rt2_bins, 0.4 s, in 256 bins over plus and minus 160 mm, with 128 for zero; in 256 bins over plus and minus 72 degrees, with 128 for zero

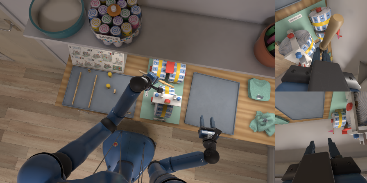R 411 -449 302, 87 -1 -50, -3 100 -7, 46. L 579 -118 351, 42 -43 -80, 72 -38 58, 12. Base. Camera 276 -62 1312, 22 4 -98, 18 -98 0

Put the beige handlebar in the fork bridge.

0 128 128 128 128 128 128 131 78 74 141 96 160 142 255 128 128 128
